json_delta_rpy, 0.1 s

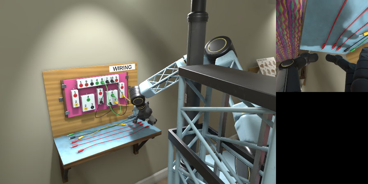R -37 747 800, 36 44 -82, -61 78 15, 21, tips 0 -23 158, 30 123 158, 0 21 160, -30 125 157. Base. Camera -418 -308 1342, 28 91 -29, 95 -30 -1

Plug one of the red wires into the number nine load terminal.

{"arm": {"position": {"x": -5.4, "y": 8.8, "z": -5.4}, "rotation": {"roll": -0.6, "pitch": -0.2, "yaw": -2.0}, "grip": 0.14}}
